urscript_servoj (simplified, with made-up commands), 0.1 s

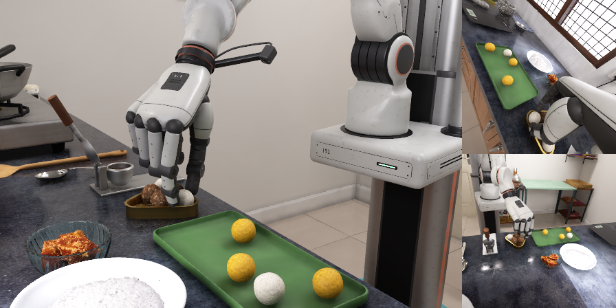R joints 3 21 107 35 25 -65, 689 37 42, 1 0 -100, 94 35 1, 17, tips 22 40 177, 22 93 178, 9 63 94, -14 59 84, -31 58 76. Torso joints 459. Camera 1132 618 309, -66 -70 -28, -73 69 0
servoj([0.0594, 0.3653, 1.8728, 0.6096, 0.4412, -1.1375])
rq_move(223)
set_thumb([0.022, 0.040, 0.177])
set_index([0.022, 0.093, 0.178])
set_middle([0.009, 0.063, 0.094])
set_ring([-0.014, 0.059, 0.084])
set_little([-0.031, 0.058, 0.076])
set_torso([0.459])

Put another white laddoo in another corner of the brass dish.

servoj([0.0595, 0.3672, 1.8778, 0.6266, 0.4351, -1.1525])
rq_move(210)
set_thumb([0.022, 0.034, 0.177])
set_index([0.022, 0.097, 0.178])
set_little([-0.030, 0.058, 0.077])
